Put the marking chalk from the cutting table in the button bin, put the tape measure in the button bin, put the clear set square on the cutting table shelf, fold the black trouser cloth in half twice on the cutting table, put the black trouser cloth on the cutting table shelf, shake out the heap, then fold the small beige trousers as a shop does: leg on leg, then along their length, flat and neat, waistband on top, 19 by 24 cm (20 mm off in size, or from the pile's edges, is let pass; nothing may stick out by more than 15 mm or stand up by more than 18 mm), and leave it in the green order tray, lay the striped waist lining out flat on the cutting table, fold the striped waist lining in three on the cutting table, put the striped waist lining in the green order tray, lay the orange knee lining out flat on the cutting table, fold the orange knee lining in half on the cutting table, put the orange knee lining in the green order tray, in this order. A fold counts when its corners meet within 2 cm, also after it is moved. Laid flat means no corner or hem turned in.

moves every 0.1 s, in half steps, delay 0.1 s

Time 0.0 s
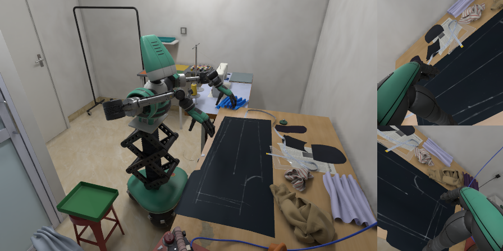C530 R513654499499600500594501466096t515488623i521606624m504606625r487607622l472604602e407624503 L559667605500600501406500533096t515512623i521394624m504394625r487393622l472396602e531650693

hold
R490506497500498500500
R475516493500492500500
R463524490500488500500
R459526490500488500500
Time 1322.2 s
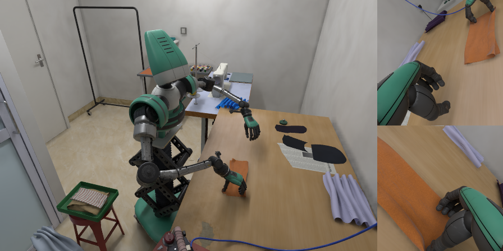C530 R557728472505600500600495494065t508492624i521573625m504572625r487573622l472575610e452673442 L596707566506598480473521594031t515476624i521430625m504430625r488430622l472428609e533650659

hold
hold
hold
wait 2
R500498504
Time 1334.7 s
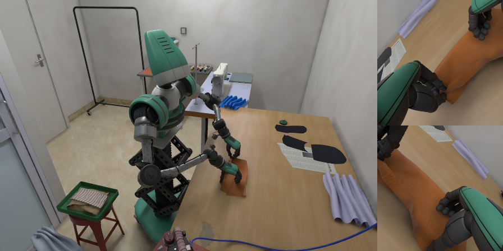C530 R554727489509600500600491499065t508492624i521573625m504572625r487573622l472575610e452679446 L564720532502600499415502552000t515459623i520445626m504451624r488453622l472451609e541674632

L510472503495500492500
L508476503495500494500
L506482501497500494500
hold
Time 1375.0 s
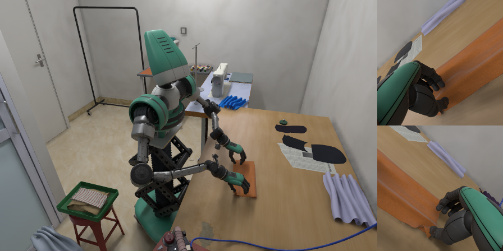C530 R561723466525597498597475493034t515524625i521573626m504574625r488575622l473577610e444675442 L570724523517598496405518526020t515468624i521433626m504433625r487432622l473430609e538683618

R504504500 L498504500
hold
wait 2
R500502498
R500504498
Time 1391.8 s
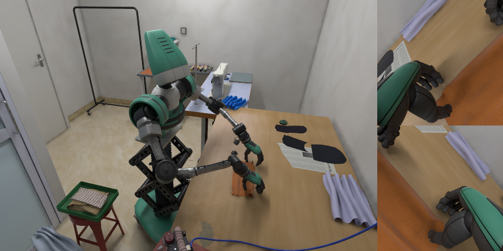C530 R578725470501600500600499503046t515516624i521577626m504577625r487578621l473580609e471676449 L592722522501600500412500547046t515484624i521423625m504423625r488422622l472421609e546675616

R500500502 L500502500t500501500i500499500m500499500r500499500l500498500
R498502502t500498500i500503500m500502500r500502500l500502500 L500504498t500502500i500498500m500498500r500498500
R498506502 L500508496
R496508502 L501508494
R496508502 L500510496
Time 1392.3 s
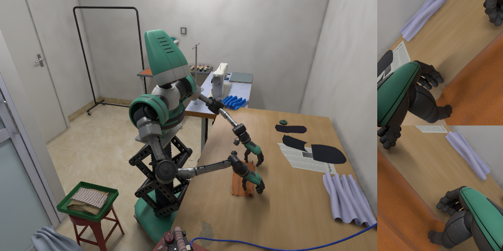C530 R578725470501600500600499503048t515516624i521578626m504578625r487579621l473581609e471676449 L592723522501600500412500547048t515484624i521421625m504422625r488421621l472419609e545676616

R498508500 L500510498
R498506500 L498508500
R498506500 L498504500
L498502500
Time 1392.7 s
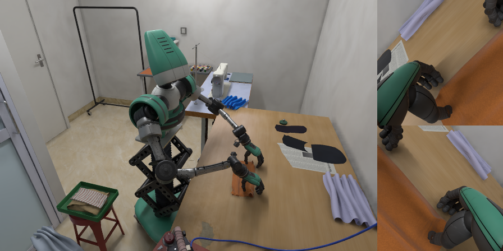C530 R577727470501600500600499503050t515515624i521580626m504579625r487580621l473582609e470677449 L592725522500600500412500547049t515485624i521421625m504421625r488421621l472419609e545676615

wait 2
L500500500
hold
R500500500 L500502500
R500502500
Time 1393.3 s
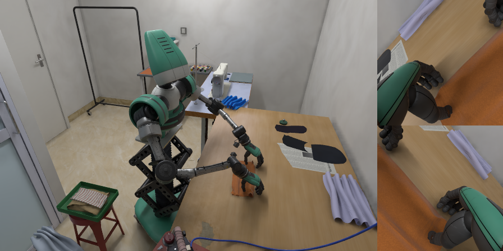C530 R577728470501600500600499503050t515515624i521580626m504579625r487580621l473582609e470677449 L592726522501600500412500547049t515485624i521421625m504421625r488421621l472419609e545676615

L500502500
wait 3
R500502500 L500500500
R500504500 L500502500
hold
hold
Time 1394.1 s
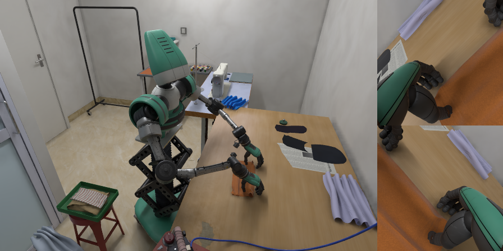C530 R577728470500600500600500503050t515514624i521580626m504579625r487580621l473582609e470677450 L592727521501600500412500547049t515485624i521421625m504421625r488421621l472419609e545677615

L500502500
hold
R498504500t500506500i500495500m500495500r500495500l500496500 L498502500t500495500i500505500m500505500r500505500l500504500
R494504501 L496502502
R492502499i500494500m500495500r500495500l500496500 L494502503t500495500m500505500r500505500l500504500
R494504499t500505500i500494500m500495500r500495500l500496500 L494502503t500495500i500505500m500505500r500505500l500504500
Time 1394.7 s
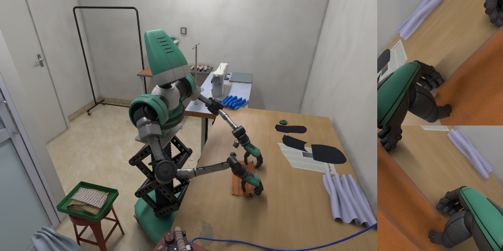C530 R577728470500600500600500503044t515517624i521576626m504576625r487576621l473579609e470677449 L592727522500600500412500547044t515483624i521424625m504425625r488424622l472422609e545677615

R494504501t500504500i500494500m500495500r500495500l500496500 L494502503m500505500r500505500l500504500
R494502501i500494500m500495500r500495500l500496500 L496502504t501496500i500504500m500505500r500505500l500504500
R494502499t500504500i500493500m500495500r500495500l500496500 L496502504t501496500i500504500m500505500r500505500l500505500
R494502499t500504500i500493500m500495500r500495500l500496500 L494502503t500496500i500504500m500505500r500505500l500505500
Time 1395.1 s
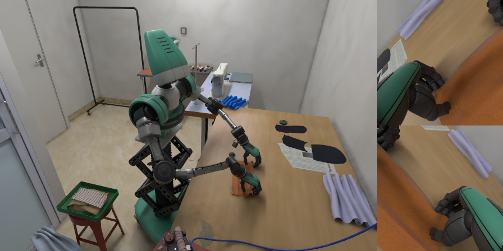C530 R575728470500600500600500503032t515522624i521568626m504569625r487570621l473574609e469677449 L590727522500600500412500547032t515478624i521429625m504431625r488431622l472427609e544677616

R492502499i500493500m500495500r500495500l500496500 L494502503i500504500m500505500r500505500l500505500e503494506
R492502499t500504501i500493500m500495500r500495500l500495500 L494502503t500496500i500504500m500505500r500505500l500505500
R494502499i500493500m500495500r500495500l500495500 L494502505i500504500m500505500r500505500l500506500
R494502501t500504500i500493499m500495500r500495500l500495500 L494502505t500496500i500504500m500506500r500505500l501506500
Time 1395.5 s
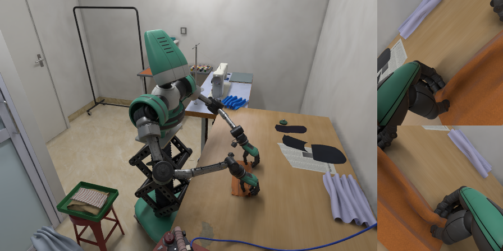C530 R574728470501600500600499503020t515527624i521560626m504563626r487563621l473568609e467677448 L589727523501600500412500547022t515473624i521434625m504437626r488437622l472433609e545676617

R492504501t500505500i500492500m500494500r500495500l500495500 L494502503t500497500i500504500m500506499r500505500l501506500
R492504499t500506500i500493500m500494500r500495500l500495500 L494500503t500497500i500505500m500506499r500505500l500506500
R494502499i500493499m500494500r500495500l500495500 L494500503t500497500i500505500m500505500r500505500l500506500
R494502499t500505500i500493498m500494500r500495500l500494500 L494500503t500497500i500505500m500504500r500505500l500506500
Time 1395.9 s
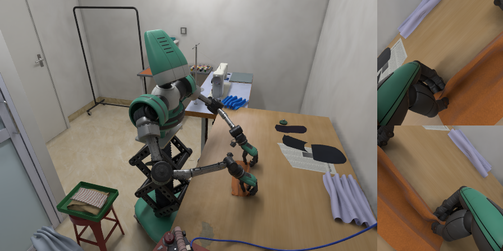C530 R572728470501600500600499503007t515533625i522553626m504556626r487557621l472562609e466677448 L588727524501600500412500547011t515468624i521439625m504444625r488443622l472441610e544676618

R492502499t500506499m500494499r500495500l500494500 L494500503t500497500i500505500m500504500r500505500l500506500
R492502499t500507499m500494499r500495500l500494500 L494500503t500497501i500505500m500505500r500505500l500506500
R494502499i499497499m500494499r500495500l500494500 L496500502t500497501i500505500m500505500r500505500l500506500
Rt501508498i498493498m500498499r500495500l500493500 Lt500496500i499506500m500505500r500505500
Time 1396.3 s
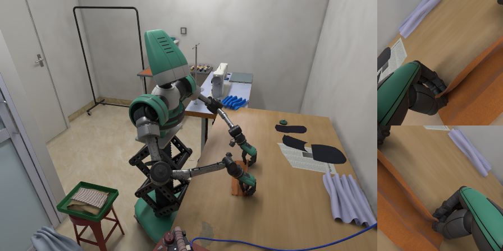C530 R571728470501600500600499503001t514535625i522550626m504551626r487551622l472555610e465677447 L587727524501600500412500547003t515465624i522444626m504448626r488449622l472448610e544677619

Rt502515495i498490496m501496498 Lt500493499i499507499m500505499
Rt502521493i498486495m501495497 Lt500492499i499508498
Lt500493498i500506498m500503498
Lt501486496i499509497m500505498
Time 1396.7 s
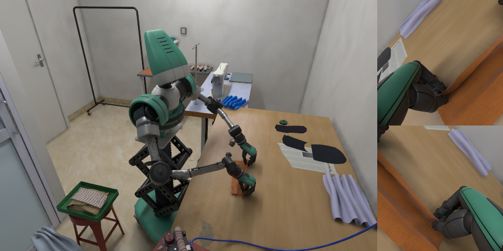C530 R571728470501600500600499503000t514535625i521550626m504551626r487548622l472549610e464677447 L587726524501600500412501547000t515464625i521447626m504450627r488453622l472451610e544677619

Lt502479492i499512495m501508496
Lt502478492i499512495
hold
hold
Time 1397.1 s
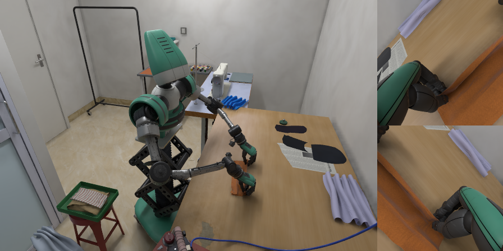C530 R571728470501600500600499503000t514535625i521550625m504551626r487548622l472549610e465677447 L587726524501600500412501547000t515464625i522448626m504449627r488453622l472451610e544677619

hold
R500500500 L500500500
R498494500 L498494500
R498488500 L498488500
R498482500 L500482502
R498480500 L498480502
R498480498 L498480500
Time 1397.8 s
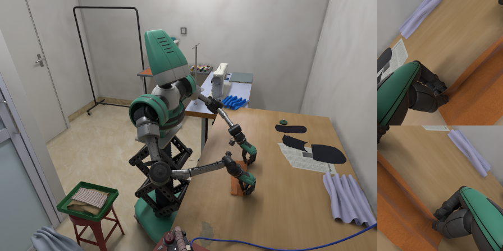C530 R571726470500600500600500503000t514535625i521550625m504551626r487548622l472549610e464676447 L586725524501600500412500547000t516464625i523449626m505449627r488453622l472451610e544676619

R498480498 L498480500
R498482500 L498480500
R498486500 L498484500
R498490500 L498488500
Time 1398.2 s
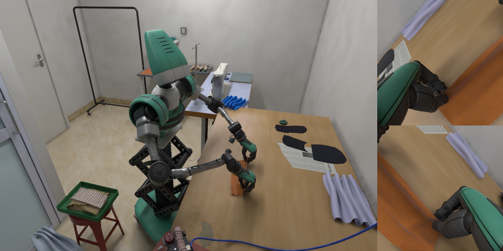C530 R570722470501600500600499503000t514535625i521550625m504551626r487548622l472549610e464675446 L586720524501600500412500547000t516464625i523449626m505449627r488453622l472451610e545675620

R498494500
hold
hold
R496492500 L496492502
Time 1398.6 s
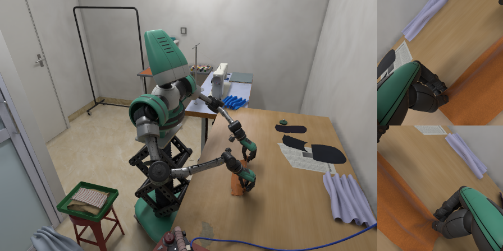C530 R570720470501600500600499503000t514535625i521550625m504551626r487548622l472549610e464675445 L586719524501600500412500547000t516464625i523449626m505449627r488453622l472451610e545675620

R490482501 L490482503
R484470502 L486470503
R480464502 L482464504
R480460502e490480485 L482460504
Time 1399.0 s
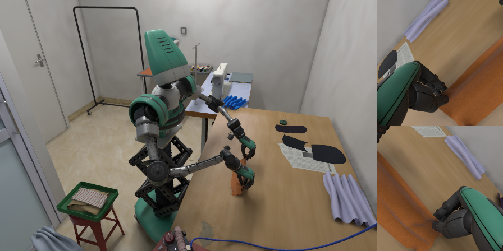C530 R568716471501600500600499503000t514535625i521550625m504551626r487548622l472549610e463673444 L584714525501600500412501547000t516464625i523449626m505449627r488453622l472451610e545674620

R482458504 L482458504
R484458504 L484458504
R486458501 L486458503
R486458501 L486458501
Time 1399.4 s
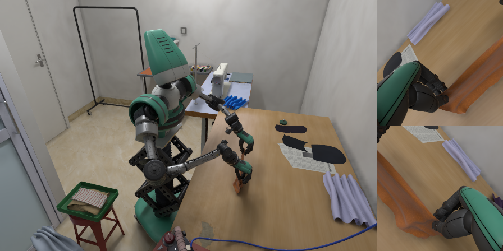C530 R564707471501600500600499503000t514535625i521550625m504551626r487548622l472549610e460670441 L580706526501600500412501547000t516464625i523449626m505449627r488453622l472451610e546672621

R488458501 L488458501e512484499
R490466501 L490464501
R492476501 L492476503
R496486500 L496486502
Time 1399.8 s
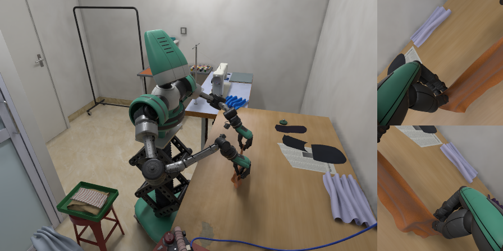C530 R562700472501600500600499503000t514535625i521550625m504551626r487548622l472549610e460667439 L577698526501600500412501547000t516464625i523449626m505449627r488453622l472451610e548670621

hold
L500500500
hold
hold
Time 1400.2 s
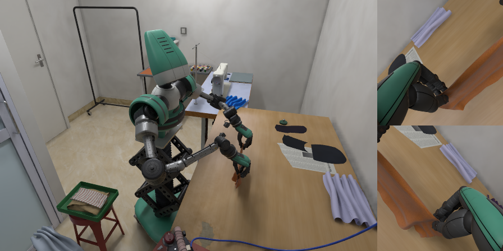C530 R561698472501600500600499503000t514535625i521550625m504551626r487548622l472549610e460667439 L577697526501600500412500547000t516464625i523449626m505449627r488453622l472451610e549669621

hold
hold
hold
hold
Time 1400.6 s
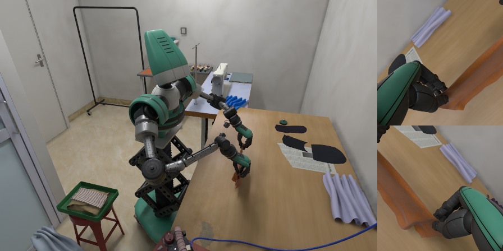C530 R561698472501600500600499503000t514535625i521550625m504551626r487548622l472549610e460667439 L577697526501600500412500547000t516464625i523449626m505449627r488453622l472451610e549669621

hold
hold
hold
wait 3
B498502495
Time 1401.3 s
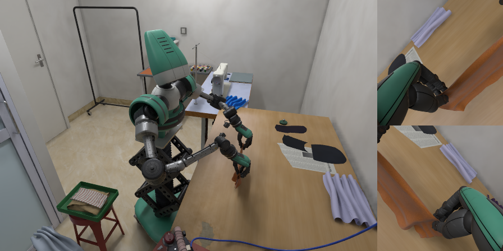C530 R561698472500600500600499503000t514535625i521550625m504551626r487548622l472549610e460667439 L577697526501600500412500547000t516464625i523449626m505449627r488453622l472451610e549669621

B495504485
B491508475
B488511466
B485513457
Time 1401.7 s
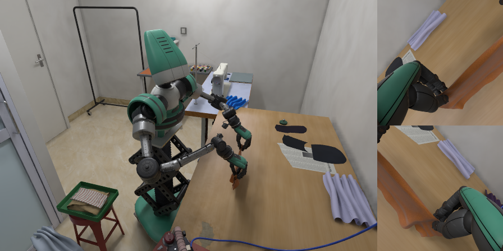C530 R556699469500600500600500498000t514535625i521550625m504551626r487548622l472549610e454667441 L574697523500600500415500552000t516464625i523449626m505449627r488453622l472451610e550669619

B482516448
B480519441
B478521434
B476522429
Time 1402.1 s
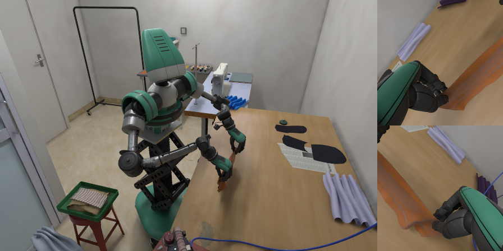C530 R536699465501600500598500482000t514535625i521550625m504551626r487548622l472549610e433667452 L563697514501600500424500565000t516464625i523449626m505449627r488453622l472451610e554669614

B474524424
B474525421
B473526418
B473526417
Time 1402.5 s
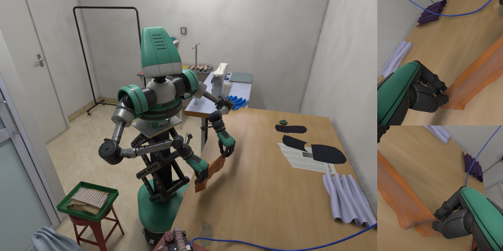C530 R507698464501600500592499460000t514535625i521550625m504551626r487548622l472549610e405667474 L544697506501600500441500580000t516464625i523449626m505449627r488453622l472451610e559669605

B472527418
B473526420
B474525422
B476523425
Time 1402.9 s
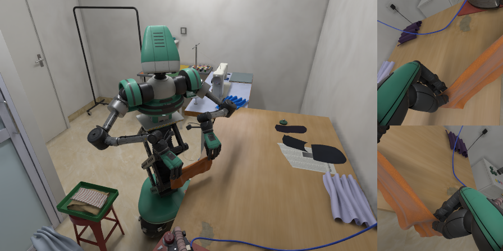C530 R477698470501600500579499439000t514535625i521550625m504551626r487548622l472549610e380667504 L524697502501600500462500592000t516464625i523449626m504449627r488453622l472451610e561669594

B477522431
B479520437
B481517444
B483514452
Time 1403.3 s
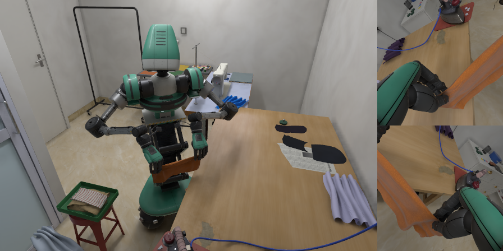C530 R457698478501600500567499426000t514535625i521550625m504551626r487548622l472549610e366667534 L508697501501600500479500598000t516464625i523449626m504449627r488453622l472451610e562669585

B486512461
B490509470
B493506480
B496503490
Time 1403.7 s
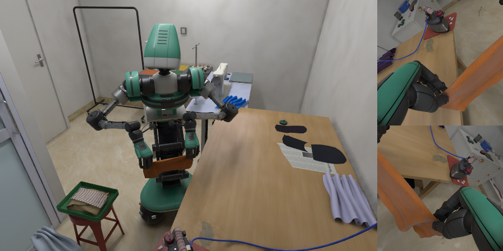C530 R443698487501600499557499418000t514535625i521549625m504551626r487548622l472549610e360667553 L497697503501600499492501600000t516464625i523449626m504449627r488453622l472451610e561669579

B499500494
B500496489
B500492479
B500488468
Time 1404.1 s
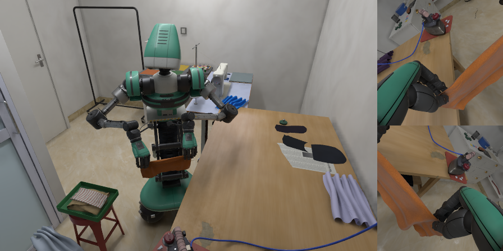C530 R439698488500600500555500416000t514535625i521549625m504551626r487548622l472549610e358667557 L493697502500600500495500600000t516464625i523449626m504449627r488453622l472451610e560669577

B500484458
B499481449
B498478441
B498476434
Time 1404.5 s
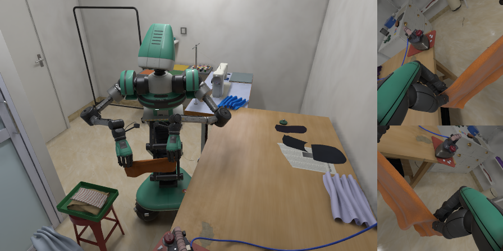C530 R418699490500600500545500411000t514535625i521549625m504551626r487548622l472549610e345667568 L474697498500600500506500600000t516464625i523449626m504449627r488453622l472451610e547669564

B499474428
B499472423
B498470420
B497470419
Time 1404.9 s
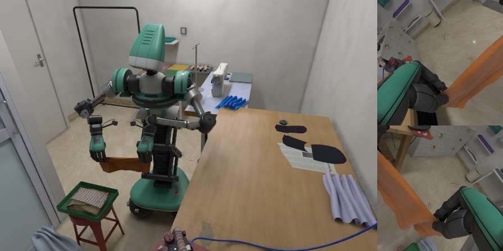C530 R375699502500600500522500403000t514535625i521549625m504551626r487548622l472549610e326667592 L431697497500600500529500596000t516464625i523449626m504449627r488453622l472451610e523669546

B498470419
Rm500494497 B498471421
B498472424
B498473428
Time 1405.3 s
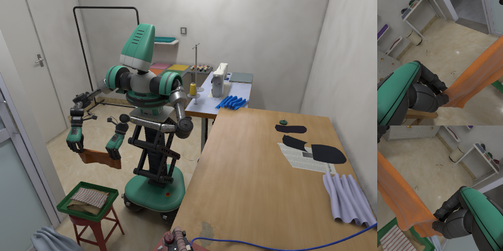C530 R337699525500600499499499400000t514535625i521549625m504550626r487548622l472549610e310667624 L390697507500600499551500586000t516464625i523449626m504449627r488453622l472451610e490669532

Rt503521492 B499475434
B499478441
B499482449
B499485458
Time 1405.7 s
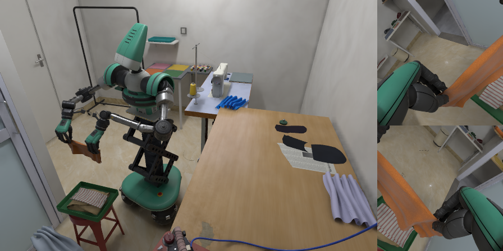C530 R310699549500600499480499402000t514535625i521549625m504550626r487548622l472549610e303667652 L359697521500600499567500575000t516464625i523449626m504449627r488453622l472451610e461669527

B500488468
B500492479
B500496490
hold
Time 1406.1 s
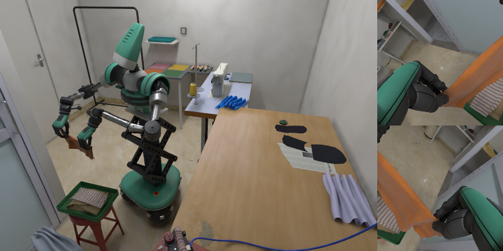C530 R301699561500600499472499404000t514535625i521549625m504550626r487548622l472549610e302667667 L347697529500600499573500569000t516464625i523449626m504449627r488453622l472451610e447669526

hold
hold
hold
hold
